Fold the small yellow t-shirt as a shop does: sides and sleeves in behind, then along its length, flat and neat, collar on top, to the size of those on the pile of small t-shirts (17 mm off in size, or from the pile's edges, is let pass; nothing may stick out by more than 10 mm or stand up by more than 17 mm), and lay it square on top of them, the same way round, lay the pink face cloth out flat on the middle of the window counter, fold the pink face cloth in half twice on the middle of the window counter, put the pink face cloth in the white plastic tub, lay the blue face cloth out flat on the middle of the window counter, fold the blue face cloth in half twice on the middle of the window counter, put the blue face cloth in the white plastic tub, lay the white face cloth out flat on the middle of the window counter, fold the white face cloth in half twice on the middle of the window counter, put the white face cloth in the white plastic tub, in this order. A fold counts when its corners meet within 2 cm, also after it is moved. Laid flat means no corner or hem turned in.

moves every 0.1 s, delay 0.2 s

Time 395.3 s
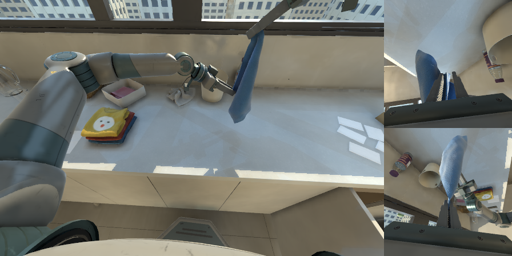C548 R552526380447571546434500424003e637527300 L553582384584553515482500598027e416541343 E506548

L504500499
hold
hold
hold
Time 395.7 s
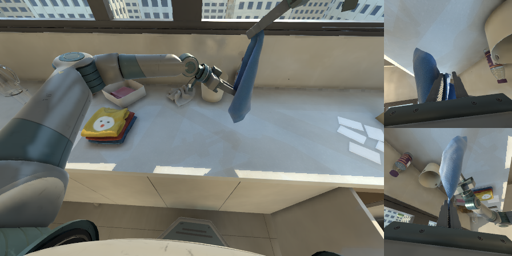C548 R552526380447571546435500424003e637527300 L556583385583553515482500598027e420541344 E506548

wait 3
L499499499500500500496
hold
L500499499500500500496
hold
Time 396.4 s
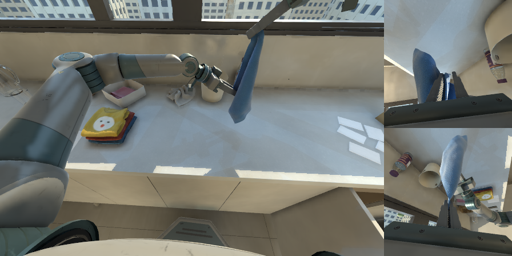C548 R552526380447571546435500424003e637527300 L556583385584553515482500598023e420541344 E506548

L499499498500500500496
hold
L499499498500500500496
L499498499
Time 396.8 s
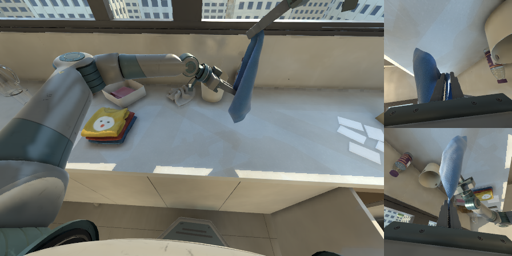C548 R552526380447571546434500424003e637527300 L556583385583553515482500598015e420541344 E506548

L499498499501500500497
hold
L499499499500500500497
hold
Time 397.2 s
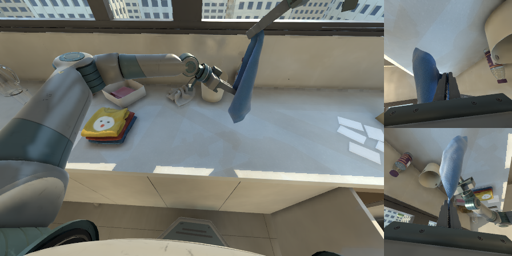C548 R552526380447571546434500424003e637527300 L556583385583553515482500598006e420541344 E506548

hold
hold
hold
L499499498501500500505
